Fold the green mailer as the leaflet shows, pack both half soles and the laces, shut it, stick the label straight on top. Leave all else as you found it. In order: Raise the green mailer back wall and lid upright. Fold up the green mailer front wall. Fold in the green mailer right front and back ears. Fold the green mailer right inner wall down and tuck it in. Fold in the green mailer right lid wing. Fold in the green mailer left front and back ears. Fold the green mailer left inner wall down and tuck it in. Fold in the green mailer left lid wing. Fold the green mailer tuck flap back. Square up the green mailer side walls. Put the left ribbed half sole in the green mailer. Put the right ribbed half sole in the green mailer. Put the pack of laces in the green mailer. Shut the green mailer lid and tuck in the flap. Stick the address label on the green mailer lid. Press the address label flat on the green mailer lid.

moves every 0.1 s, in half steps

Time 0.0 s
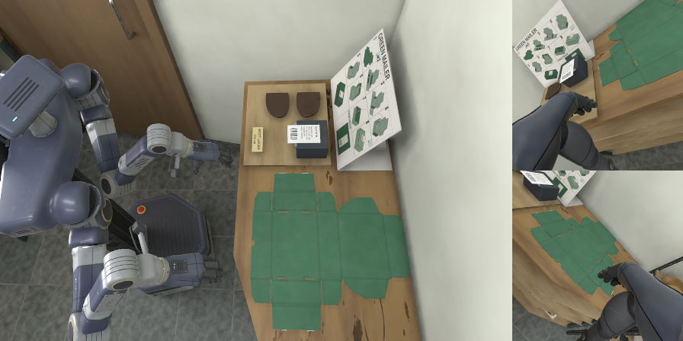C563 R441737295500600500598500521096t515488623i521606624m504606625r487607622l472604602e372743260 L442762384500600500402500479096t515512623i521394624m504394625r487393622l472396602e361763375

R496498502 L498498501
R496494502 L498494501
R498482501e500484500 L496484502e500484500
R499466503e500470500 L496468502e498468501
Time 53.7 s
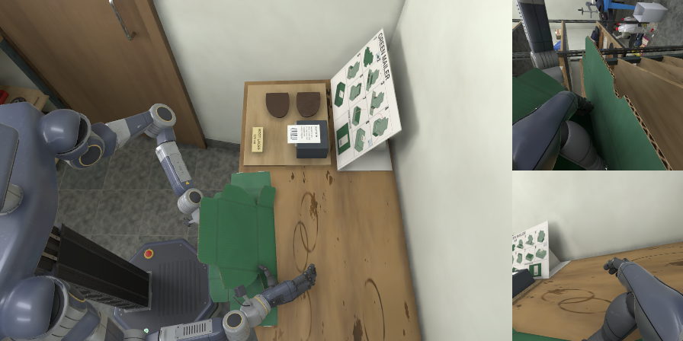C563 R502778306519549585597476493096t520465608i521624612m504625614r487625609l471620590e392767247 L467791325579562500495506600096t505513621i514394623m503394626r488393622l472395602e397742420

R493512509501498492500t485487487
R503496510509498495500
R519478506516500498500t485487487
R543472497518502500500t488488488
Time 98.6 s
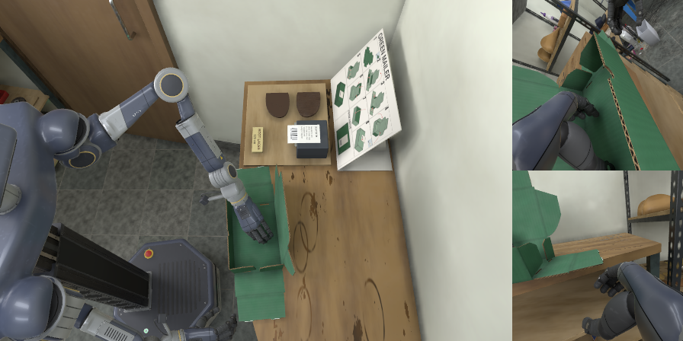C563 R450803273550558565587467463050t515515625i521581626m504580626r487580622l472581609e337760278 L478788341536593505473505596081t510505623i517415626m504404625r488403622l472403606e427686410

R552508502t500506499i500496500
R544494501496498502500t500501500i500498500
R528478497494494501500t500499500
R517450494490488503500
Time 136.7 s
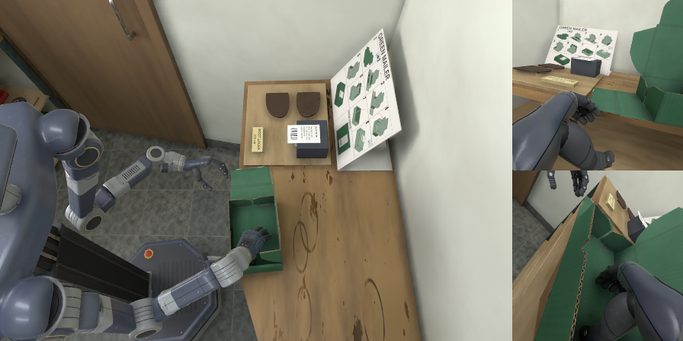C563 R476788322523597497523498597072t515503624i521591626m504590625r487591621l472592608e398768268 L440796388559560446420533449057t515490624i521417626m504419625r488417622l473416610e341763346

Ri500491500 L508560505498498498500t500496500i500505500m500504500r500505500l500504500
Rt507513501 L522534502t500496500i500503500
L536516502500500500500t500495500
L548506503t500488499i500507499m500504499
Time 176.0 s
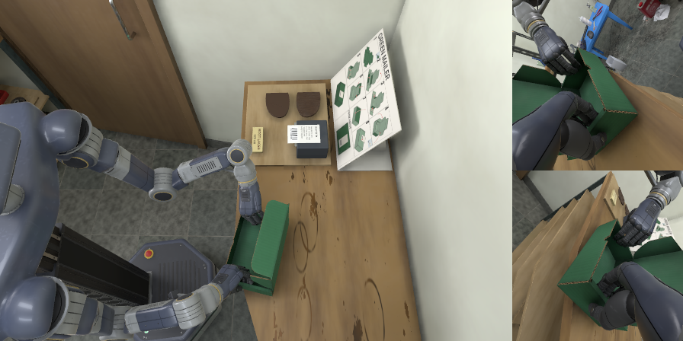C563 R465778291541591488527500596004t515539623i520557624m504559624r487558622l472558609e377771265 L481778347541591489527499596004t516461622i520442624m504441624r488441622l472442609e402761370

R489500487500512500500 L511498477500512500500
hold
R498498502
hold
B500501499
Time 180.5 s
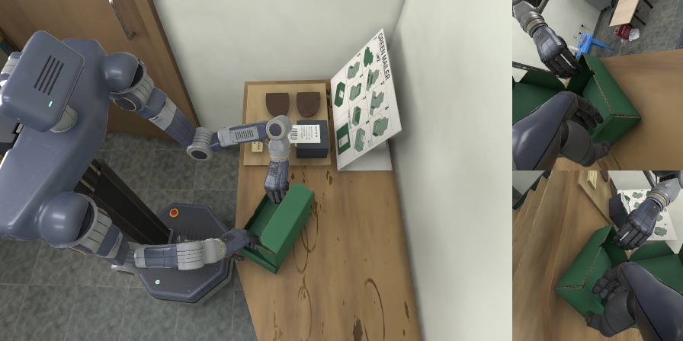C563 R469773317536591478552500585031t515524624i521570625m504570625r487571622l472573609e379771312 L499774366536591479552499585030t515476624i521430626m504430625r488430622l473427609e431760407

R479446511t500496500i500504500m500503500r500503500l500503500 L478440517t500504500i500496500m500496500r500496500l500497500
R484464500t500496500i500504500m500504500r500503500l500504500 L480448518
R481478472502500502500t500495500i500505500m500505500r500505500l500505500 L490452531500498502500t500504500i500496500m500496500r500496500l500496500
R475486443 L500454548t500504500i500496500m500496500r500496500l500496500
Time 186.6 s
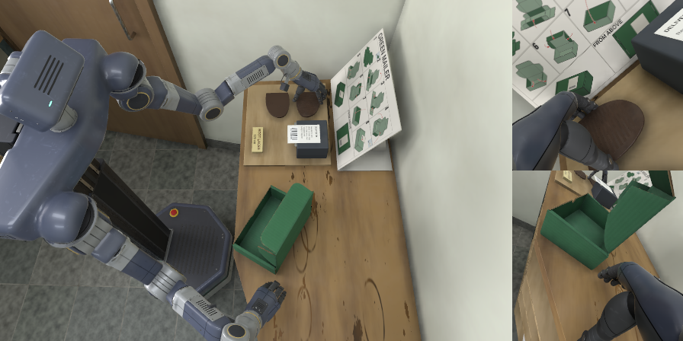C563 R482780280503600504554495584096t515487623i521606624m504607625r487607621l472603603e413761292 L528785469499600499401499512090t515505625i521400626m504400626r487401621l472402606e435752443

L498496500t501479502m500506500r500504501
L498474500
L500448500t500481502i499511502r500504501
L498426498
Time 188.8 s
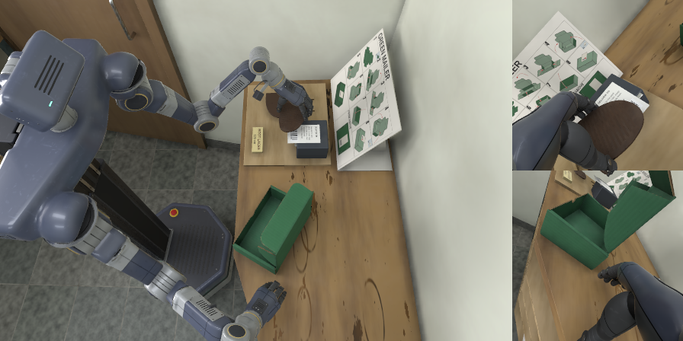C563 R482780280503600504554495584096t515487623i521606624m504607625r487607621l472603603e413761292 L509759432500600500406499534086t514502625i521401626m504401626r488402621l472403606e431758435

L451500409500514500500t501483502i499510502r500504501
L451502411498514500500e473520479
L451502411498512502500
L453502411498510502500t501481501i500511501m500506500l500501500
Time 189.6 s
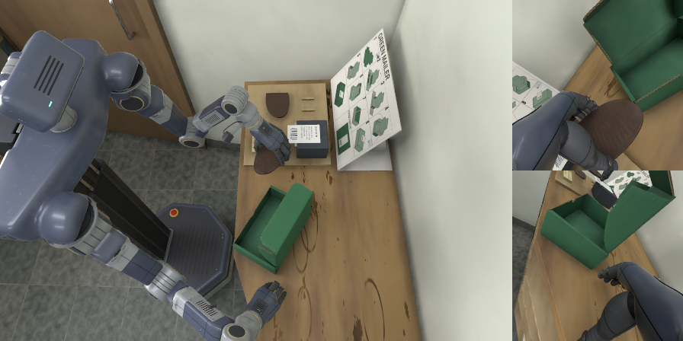C563 R482780280503600504554495584096t515487623i521606624m504607625r487607621l472603603e413761292 L489760391500600500413500549085t515502625i521402626m504401625r488403622l472404606e421766423

L457502408500506500500
L461504408500506500500
L465504407
L469504407
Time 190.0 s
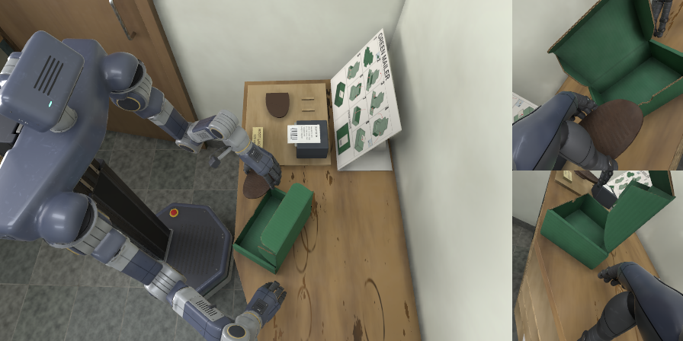C563 R482780279503600504554495584096t515487623i521606624m504607625r487607621l472603603e413761292 L481761370499600500414499552085t515502625i521402626m504401625r488403622l472404606e420766418

L479506408498502500500
L497510408
L514512410
L527514420
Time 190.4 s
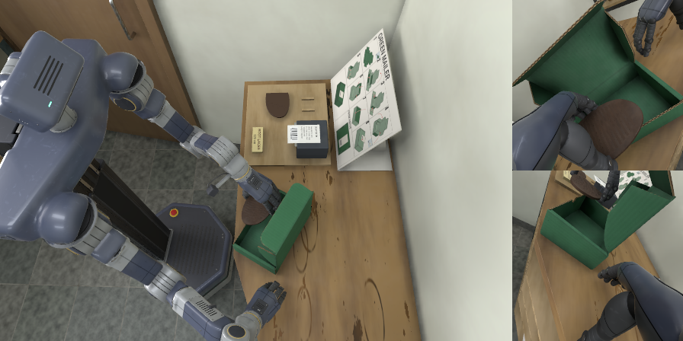C563 R482780279503600504554495584096t515487623i521606624m504607625r487607621l472603603e413761292 L482763350499600500415499553085t515502625i521402626m504401625r488403622l472404606e425764412

L535520435
L535530454
L532540468
L524546483
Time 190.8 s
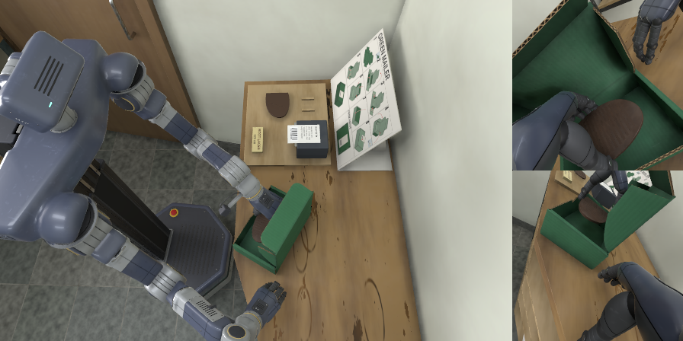C563 R482780279503600504554495584096t515487623i521606624m504607625r487607621l472603603e413761292 L490771339499600500415499552085t515502625i521402626m504401625r488403622l472404606e430761408

L511550495
L504554500
L502554502
L500550502
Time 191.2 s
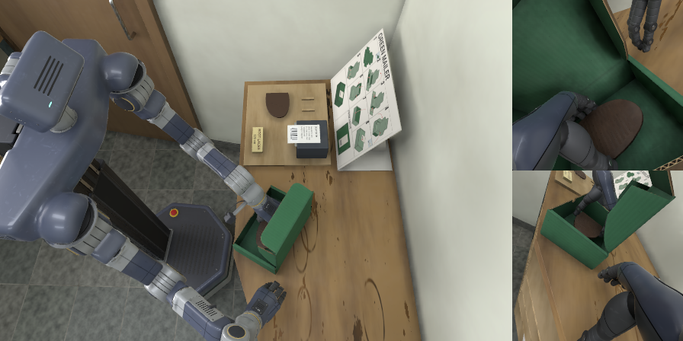C563 R482780279503600504554495584096t515487623i521606624m504607625r487607621l472603603e413761292 L491783338499600500415499553085t515502625i521402626m504401625r488403622l472404606e426763409

L498542502500500500500
L498524504
hold
hold
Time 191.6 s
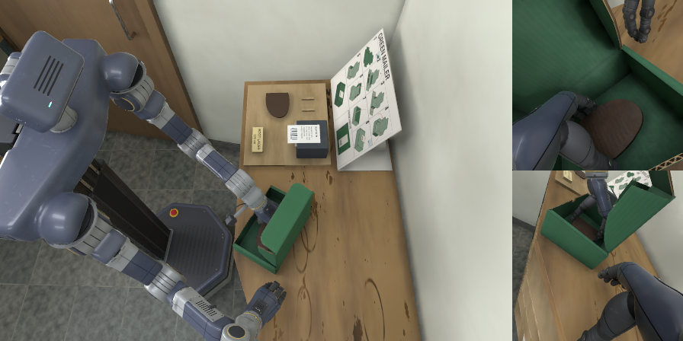C563 R482780279503600504554495584096t515487623i521606624m504607625r487607621l472603603e413761292 L491788339499600500415499553085t515502625i521402626m504402625r488403622l472404606e423764410

hold
hold
hold
L500498504
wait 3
L498500502t500491501i500505501m500503500r500501500
Lt500501500i500501500m500501500r500500501
Lt500501500i500498500m500498500r500498500l500499500
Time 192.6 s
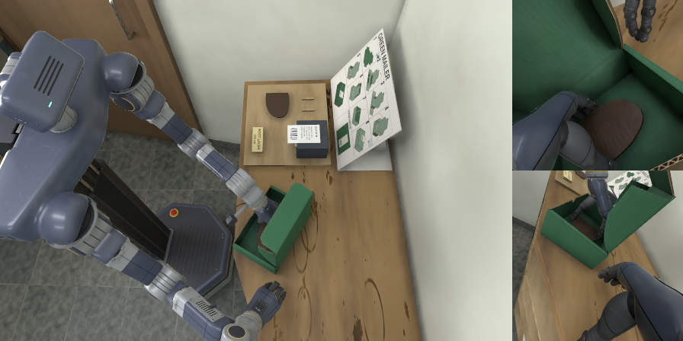C563 R482780279503600504554495584096t515487623i521606624m504607625r487607621l472603603e413761292 L491788339499600500415499553087t515504625i521402626m504401625r488403622l472404606e423765410

Lt500502500i500499500m500497500r500497500l500497499
Lt500501500i500499500m500495500r500496500l500497499
Lt500501500i500498500r500497500l500497499
hold
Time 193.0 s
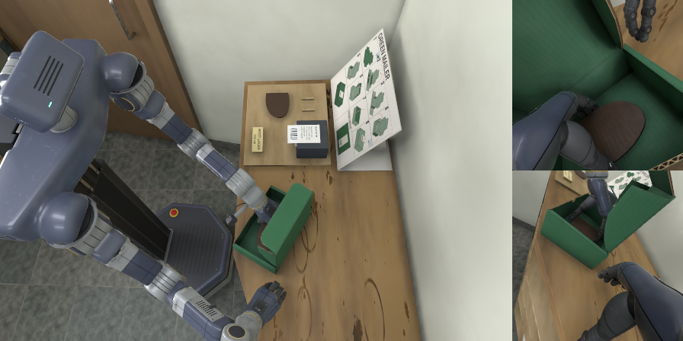C563 R482780279503600504554495584096t515487623i521606624m504607625r487607621l472603603e413761292 L491788339499600500415499552094t515507625i521399626m504397625r488398622l472400605e423765410

Lm500498500
hold
hold
L498486502
L498466502e520490500
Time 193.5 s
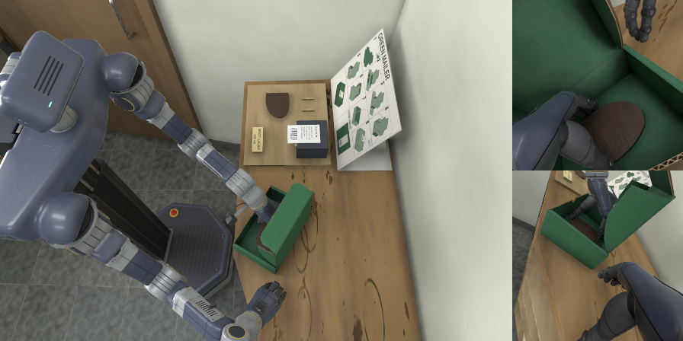C563 R482780279503600504554495584096t515487623i521606624m504607625r487607621l472603603e413761292 L491787339499600500415499552095t515507625i521398625m504396625r487398622l472401605e424764410

L496444500t500501500i500499500r500498500l500497498
L496428502t500502499l500493496
L489424509t500502499i500499499r500498499l500495497
L476432521t500502499
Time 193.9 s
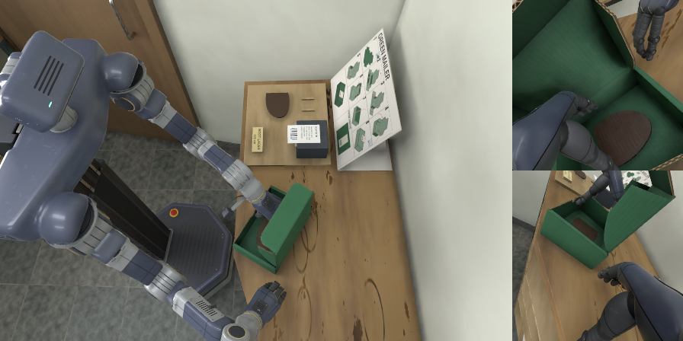C563 R482780279503600504554495584096t515487623i521606624m504607625r487607621l472603603e413761292 L490772340499600500415500552096t515509624i521399626m504396625r487396622l472396603e429761409

L464446536t500501500
L456458558i500496499l500501501
L459472575
L466482589
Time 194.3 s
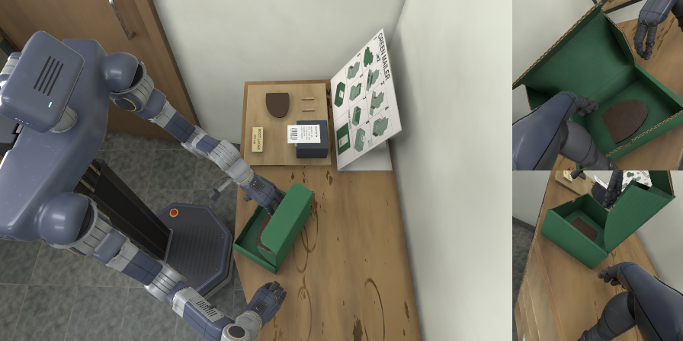C563 R482780279503600505554494584096t515487623i521606624m504607625r487607621l472603603e413761292 L482763351500600499415500552096t515510624i521398625m504396625r487396621l472396603e426763412

R498498502 L483486599
L506490602502498500500
L524494604
L530494603500496502500
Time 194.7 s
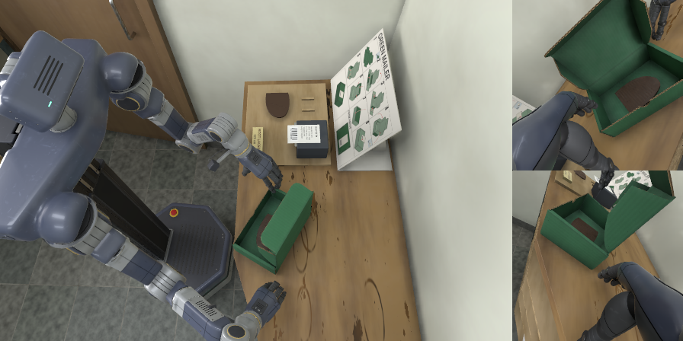C563 R482780279503600505554494584096t515487623i521606624m504607625r487607621l472603603e413761292 L482760373500600500414500552096t515510624i521396625m504396625r487396621l472397603e419766419

L530494603500494502500t500502499i500498499m500498500r500498500l500499499
L526496604502492500500
L521496606502490500500
L517496607500488500500t500501500i500497499
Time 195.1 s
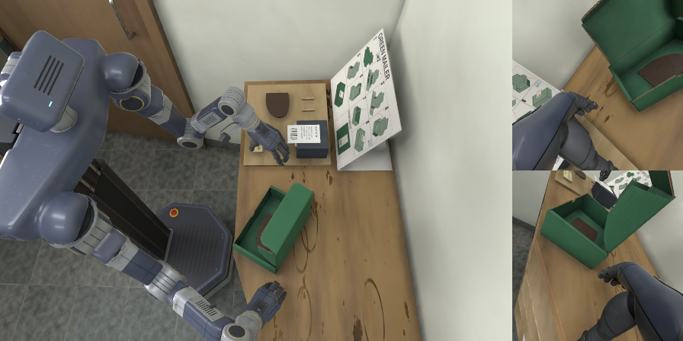C563 R482780279503600504554495584096t515487623i521606624m504607625r487607621l472603603e413761292 L489760397499600500411499546096t515512623i521398625m504394625r487394621l473399604e419766423

L514496605500486500500
L512496605500486500500
L512496605502484500500t500502499i500496498m500498499r500498499l499494497
L510496606502482500500t500502499
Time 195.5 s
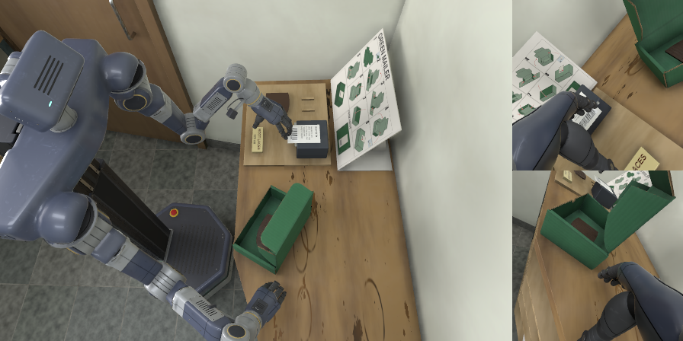C563 R482780280503600504554495584096t515487623i521606624m504607625r487607621l472603603e413761292 L492759420499600500407500536096t515513623i521396625m504393625r487393621l473398604e420765428

L511498607500480500500t500503498i500494497m500496498r500496498l499494496e508490531
L511498607500480500500i500494497r500497499
L510498606502478500500l500498498
L510498604502476500500l500498499
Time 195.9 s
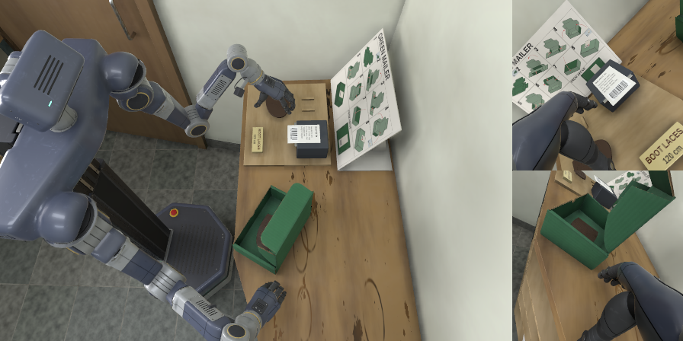C563 R482780280503600504554495584096t515487623i521606624m504607625r487607621l472603603e413761292 L495759444499600499402499521096t515516621i521395624m504389623r487389620l473396602e422763435

L512506601500476500500l499496497
L511516597500476500500
L508522582502480500500
L505520560502484498500l500498499
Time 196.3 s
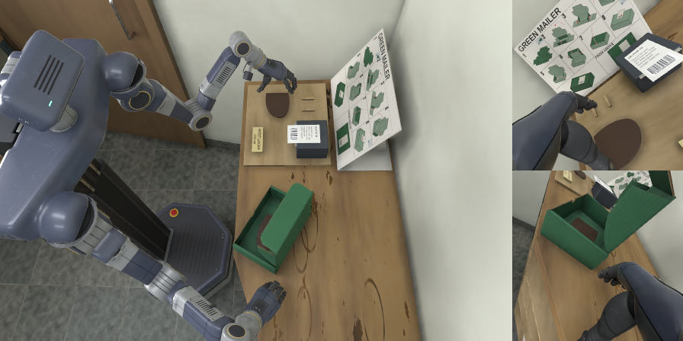C563 R482780280503600504554495584096t515487623i521606624m504607625r487607621l472603603e413761292 L497762465499600499400499504096t515516621i521394624m504389623r487389620l472394601e423761440

L502512534502490498500
L499504512
Ll499498499
hold
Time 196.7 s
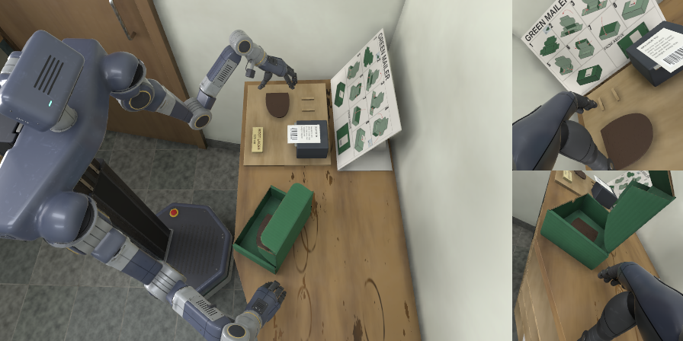C563 R482780280503600504554495584096t515487623i521606624m504607625r487607621l472603603e413761292 L498764470500600500400500499096t515516621i521394624m504389623r487389620l472392600e423761440

hold
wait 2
L498498496
hold
Lt502501500
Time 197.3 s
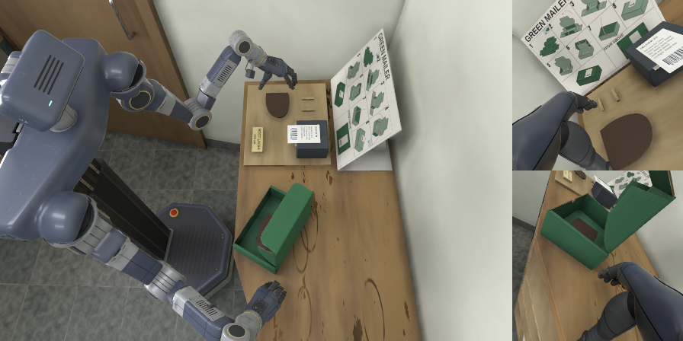C563 R482780280503600504554495584096t515487623i521606624m504607625r487607621l472603603e413761292 L498764470500600500400500499096t515515621i521394624m504389623r487389620l471392600e423761440

L498498498t500501500
hold
L498504500
L498528500
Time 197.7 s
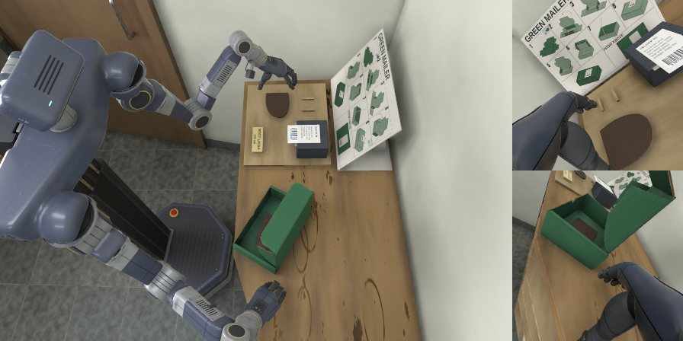C563 R482780280503600504554495584096t515487623i521606624m504607625r487607621l472603603e413761292 L498764470500600500400500499096t515517621i521394624m504389623r487389620l471392600e423761440

L498554500
L498568500
L496570500
L496560498
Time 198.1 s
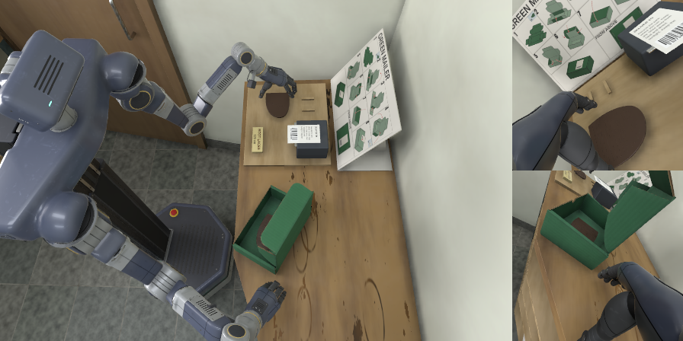C563 R482780280503600504554495584096t515487623i521606624m504607625r487607621l472603603e413761292 L498778470499600500400499500096t515516621i521394624m504389623r487389620l471392600e417765435

L498548498
L498526500
L498506500
hold
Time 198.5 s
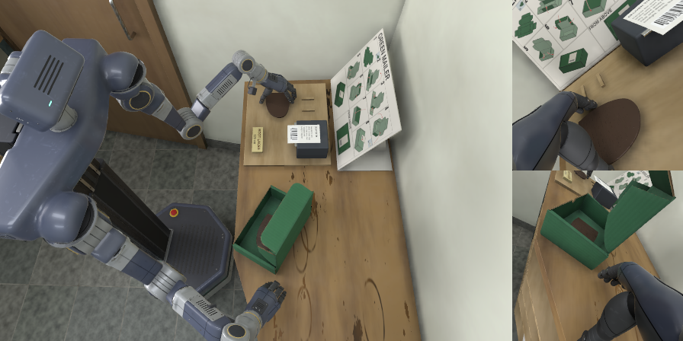C563 R482780280503600504554495584096t515487623i521606624m504607625r487607621l472603603e413761292 L498785470500600500400500499096t515516621i521394624m504389623r487389620l471392600e415766433

Lt500496502i500499500m500504502r500504502l500504502
Lt500494502i500502501m500501501
Lt500495502i500503501m500503502l501505503
Lt500498501i500501500m500501500r500504501l500501501
